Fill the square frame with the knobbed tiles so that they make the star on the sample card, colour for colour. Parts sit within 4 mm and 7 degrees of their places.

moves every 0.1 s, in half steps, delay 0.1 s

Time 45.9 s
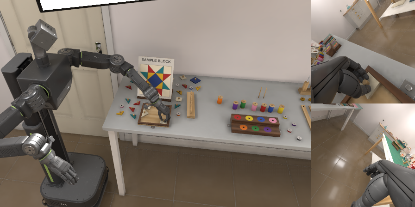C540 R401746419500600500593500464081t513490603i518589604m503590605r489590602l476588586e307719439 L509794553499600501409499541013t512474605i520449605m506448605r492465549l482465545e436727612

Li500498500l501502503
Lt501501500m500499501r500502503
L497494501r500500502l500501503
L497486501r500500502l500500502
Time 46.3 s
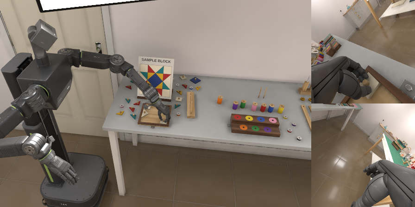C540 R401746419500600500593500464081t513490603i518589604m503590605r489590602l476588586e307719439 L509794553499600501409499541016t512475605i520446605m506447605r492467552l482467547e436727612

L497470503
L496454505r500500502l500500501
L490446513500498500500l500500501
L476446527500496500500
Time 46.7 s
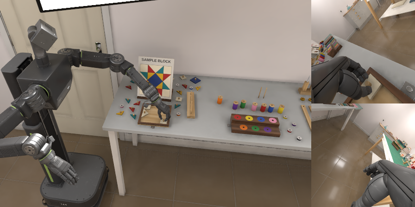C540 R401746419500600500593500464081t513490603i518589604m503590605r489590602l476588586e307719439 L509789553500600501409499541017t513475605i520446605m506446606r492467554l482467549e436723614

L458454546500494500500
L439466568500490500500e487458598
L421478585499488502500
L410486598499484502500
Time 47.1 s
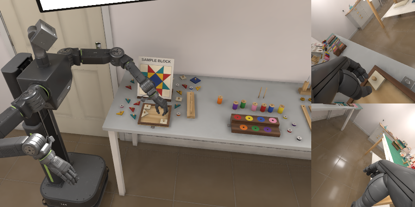C540 R401746419500600500593500464081t513490603i518589604m503590605r489590602l476588586e307719439 L502782560500600501407500537017t513475605i520446605m506446606r492467555l482467550e435717629

L401494605499484502500
L399498609499482502500
L397500608499482502500e441490617
L399502609499482502500e433492609
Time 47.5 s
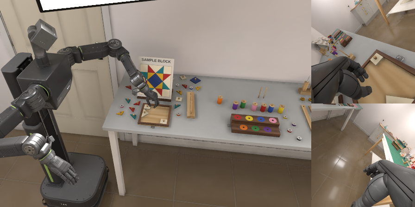C540 R401746419500600500593500464081t513490603i518589604m503590605r489590602l476588586e307719439 L487781576501600500404501528017t513475605i520446605m506446606r492467555l482467550e427715649

L402504606499484502500
L407506599499486502500
L421514585501488503500
L438520566501490503500
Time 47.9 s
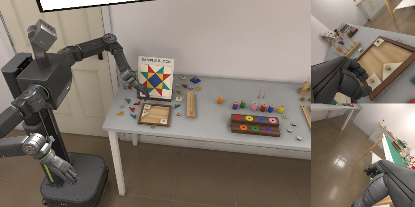C540 R401746419500600500593500464081t513490603i518589604m503590605r489590602l476588586e307719439 L472781593501600500402501520017t513475605i520446605m506446606r492467555l482467550e415715664

L456526545501492503500
L475526526
L486522514
hold
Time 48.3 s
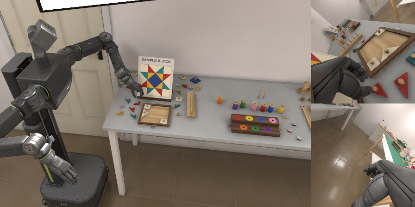C540 R401746419500600500593500464081t513490603i518589604m503590605r489590602l476588586e307719439 L466785600500600500401500516017t513475605i520446605m506446606r492467555l482467550e411717669

hold
hold
hold
L500510500
L501524498
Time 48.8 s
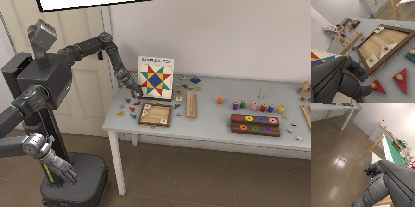C540 R401746419500600500593500464081t513490603i518589604m503590605r489590602l476588586e307719439 L465786600500600500401500516017t513475605i520446605m506446606r492467555l482467550e411717669

L503538499
L502546501
L499540502e507514492
L497532501499500497500e507508492
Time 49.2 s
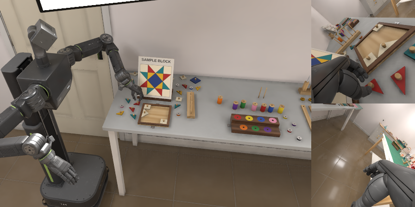C540 R401746419500600500593500464081t513490603i518589604m503590605r489590602l476588586e307719439 L466792600500600500401500516017t513475605i520446605m506446606r492467555l482467550e412720667

L497518501e504506495
Le504502495
hold
hold
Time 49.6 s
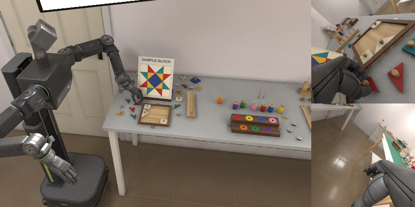C540 R401746419500600500593500464081t513490603i518589604m503590605r489590602l476588586e307719439 L466795600501600500401501516017t513475605i520446605m506446606r492467555l482467550e413721667

hold
Lt500497500i500502500m500504500
Lt500495500i500505500m500506500
Lt500495500
Lt500495500i500505500m500506500
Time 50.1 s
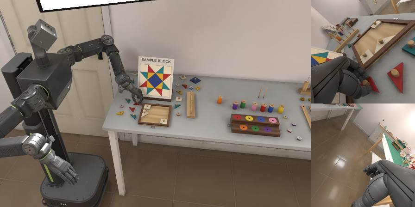C540 R401746419500600500593500464081t513490603i518589604m503590605r489590602l476588586e307719439 L466795600501600500401501516010t513472605i520449605m506450606r492467555l482467550e413721667

Lt500499500i500505500m500502500
Li500505500
Li500506500
Lt500494498i500501499m499504498
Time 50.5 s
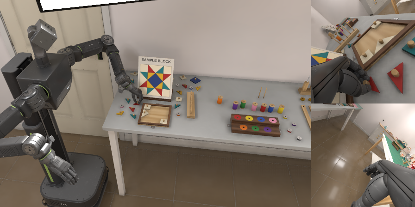C540 R401746419500600500593500464081t513490603i518589604m503590605r489590602l476588586e307719439 L466795600501600500401501516007t513472605i520454606m506452606r492467555l482467550e413721667

Lt501489497i499502498m499506497r500499498l500500498
Lt501492498i499500499m500504498r500500498
Li499501499r500500497
L497496501t500494498i499502499r500500498l500500498
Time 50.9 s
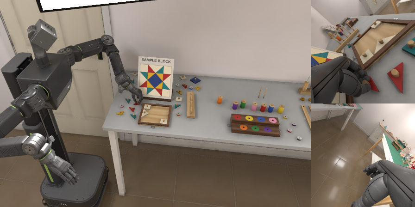C540 R401746419500600500593500464081t513490603i518589604m503590605r489590602l476588586e307719439 L466795600501600500401501516005t513470605i520453606m505453606r492466553l482467548e413721667

L497494501i499503499
L499488502
L499482502m499505498r499499499l500499499
L499470502
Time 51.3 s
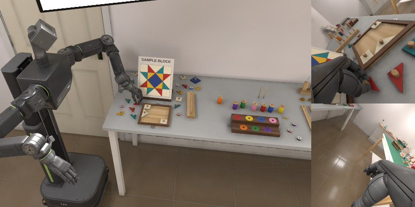C540 R401746419500600500593500464081t513490603i518589604m503590605r489590602l476588586e307719439 L466794600501600500401501516005t513471605i520454605m506452606r492466552l482467547e412720667

L500456500500504500500r500499499
L506444496500514500500
L513438490500526500500t499493498r500500499l501500499
L519446484500536500500
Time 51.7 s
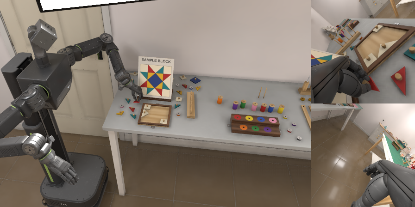C540 R401746419500600500593500464081t513490603i518589604m503590605r489590602l476588586e307719439 L466788599501600500402501519005t513471604i520454605m505453606r492465551l482466546e411717668

L525458480500544500500
L528474479500550500500
L530482478500552500500
L530488479500552500500t500492498i500503499r500499499e518478481
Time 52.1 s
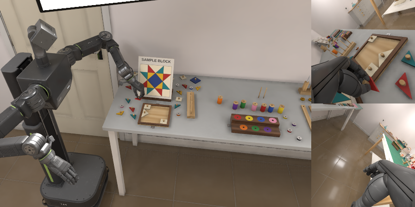C540 R401746419500600500593500464081t513490603i518589604m503590605r489590602l476588586e307719439 L470781596500600500410500543005t513471604i520454605m505453606r492465550l482466545e412714667

L528490479500552500500
L528492479498552499500
L530492479498552499500
L530494479498552499500
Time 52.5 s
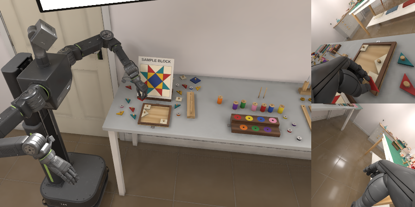C540 R401746419500600500593500464081t513490603i518589604m503590605r489590602l476588586e307719439 L475780592499600500426499567005t513470605i520454605m505453606r492465549l482466545e416711664

L530496479498552499500
L529498481498552499500
L528498483498552499500
L527500485499554497500
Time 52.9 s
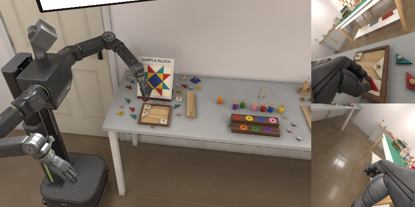C540 R401746419500600500593500464081t513490603i518589604m503590605r489590602l476588586e307719439 L480780589499600500448499585004t513470605i520454605m505453606r492465549l482466545e420714659

L527502487499554497500
L527504487501552498500
L528506489500552500500
L528508489500552500500
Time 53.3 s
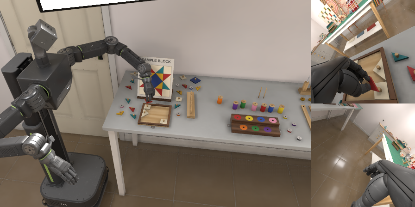C540 R401746419500600500593500464081t513490603i518589604m503590605r489590602l476588586e307719439 L485780587500600500475500597004t513470605i520454605m505453606r492465549l482466545e425719652

L526512493498552499500i499504498
L526516495499548497500e535522428
L522522498501540498500
L514524497501528498500
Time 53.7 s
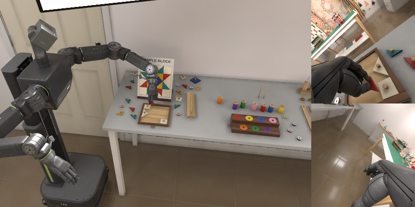C540 R401746419500600500593500464081t513490603i518589604m503590605r489590602l476588586e307719439 L490782585500600500503500600004t513470605i520455605m505453606r492465549l482466545e430723641

L507522498500518500500
L502514501
L499508502
hold
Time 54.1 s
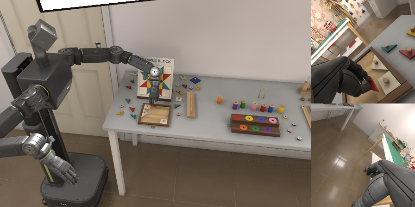C540 R401746419500600500593500464081t513490603i518589604m503590605r489590602l476588586e307719439 L491786585500600500514500599004t512470605i520455605m505453606r492465549l482466545e432725636

hold
hold
L497506501501504498500
L497514503501506498500
L497522503
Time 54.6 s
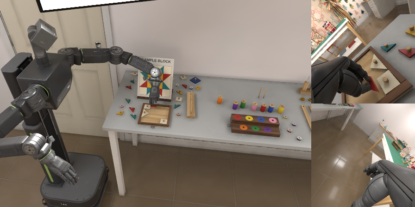C540 R401746419500600500593500464081t513490603i518589604m503590605r489590602l476588586e307719439 L491787585500600500515500599004t512470605i520455605m505453606r492465549l482466545e432726636

L497526503
L497526501
L499524502
L499518502
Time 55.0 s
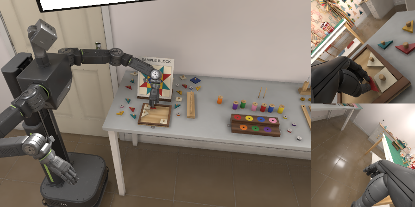C540 R401746419500600500593500464081t513490603i518589604m503590605r489590602l476588586e307719439 L491791585500600500516500599004t512470605i520455605m505453606r492465549l482466545e432728634

L497512501
L497508503
L494504504
hold
